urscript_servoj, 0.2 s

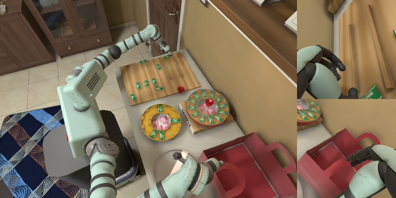R joints 65 130 -35 98 144 -79 26, 449 -483 259, 0 0 -100, 100 0 0, 81, tips 13 -10 103, 18 89 104, 3 90 105. L joints 81 52 -29 54 114 -91 -36, 720 293 65, 27 8 -96, -37 93 -3, 23, tips 13 -15 91, 13 -64 92, 5 -37 62. Torso joints 134. Base. Camera 229 -534 955, 20 51 -84, 90 -43 -5
servoj([1.1409, 2.2724, -0.6136, 1.7171, 2.5182, -1.3724, 0.4577]) # right
rq_move(0) # right
set_thumb([0.013, -0.010, 0.103]) # right
set_index([0.018, 0.089, 0.104]) # right
set_middle([0.003, 0.090, 0.105]) # right
servoj([1.4167, 0.9131, -0.5033, 0.9421, 1.9815, -1.5825, -0.6270]) # left
rq_move(183) # left
set_thumb([0.013, -0.015, 0.091]) # left
set_index([0.013, -0.064, 0.092]) # left
set_middle([0.005, -0.037, 0.062]) # left
set_torso([0.134])
set_base([0.000, 0.000, 0.0000])

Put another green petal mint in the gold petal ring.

servoj([1.1411, 2.2730, -0.6137, 1.7171, 2.5193, -1.3732, 0.4576]) # right
servoj([1.4428, 0.8586, -0.4743, 0.7378, 1.9780, -1.5848, -0.8532]) # left
rq_move(185) # left
set_base([0.000, 0.000, 0.0001])
